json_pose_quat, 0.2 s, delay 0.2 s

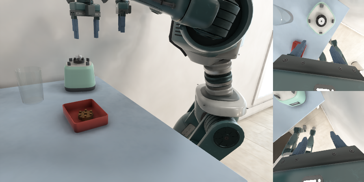R 417 -195 266, 0 0 -100, 40 -92 0, 77. L 503 25 249, 0 0 -100, -55 -83 0, 81. Base. Camera 142 780 330, 17 -91 -37, -98 -20 4
{"right": {"position": [0.417, -0.195, 0.266], "rotation": [0.000, -0.979, -0.205, -0.002], "gripper": 0.077}, "left": {"position": [0.503, 0.025, 0.249], "rotation": [0.002, -0.957, 0.289, 0.000], "gripper": 0.081}, "base": [0.000, 0.000, 0.000]}

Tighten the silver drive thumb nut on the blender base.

{"right": {"position": [0.416, -0.195, 0.266]}, "left": {"position": [0.479, 0.040, 0.273], "rotation": [0.001, -0.958, 0.288, 0.005], "gripper": 0.083}}
